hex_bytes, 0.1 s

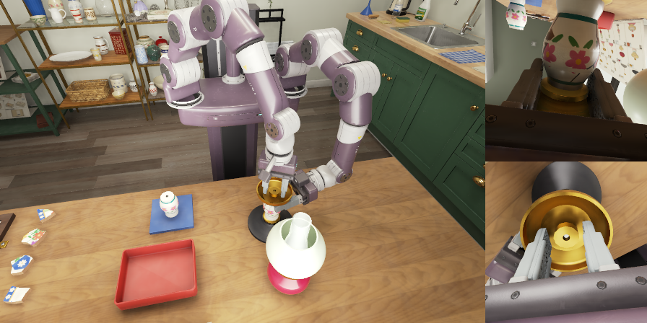R 90 557 499, 0 100 -1, -96 0 28, 41. L 90 600 499, -92 21 -34, 35 -1 -94, 55. Base. Camera 1525, 0 67 74, 100 0 0

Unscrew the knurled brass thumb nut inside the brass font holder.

8007FA7FB7FD802A98905800800800800800800751800800800
